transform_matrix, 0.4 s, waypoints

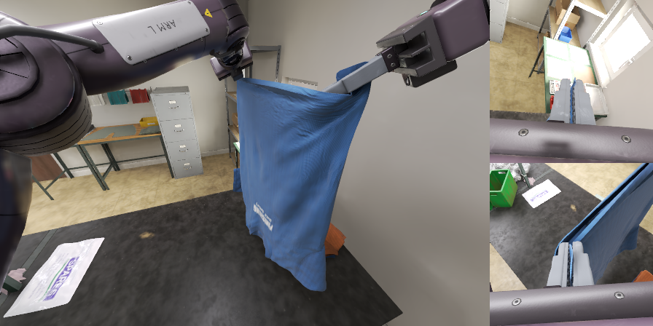R 411 -137 788, 31 73 -61, 92 -39 0, 3. L 780 26 787, 92 -5 -39, 12 -92 39, 3. Base. Head 0 32. Camera 147 -7 830, 85 0 -53, 0 -100 0
right matrix: 0.238 0.921 0.308 0.411 0.564 -0.390 0.729 -0.137 0.791 0.000 -0.612 0.788; gripper: 0.003
left matrix: 0.378 0.117 0.918 0.780 0.400 -0.915 -0.048 0.026 0.835 0.386 -0.393 0.787; gripper: 0.003
base: 0.000 0.000 0.000
head: 0.001 0.560

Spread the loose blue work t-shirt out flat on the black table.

right matrix: 0.239 0.923 0.301 0.408 0.569 -0.385 0.727 -0.134 0.787 -0.002 -0.617 0.788; gripper: 0.000
left matrix: 0.377 0.118 0.919 0.783 0.404 -0.913 -0.049 0.029 0.833 0.390 -0.392 0.784; gripper: 0.000
base: 0.005 -0.059 -0.055
head: 0.001 0.562
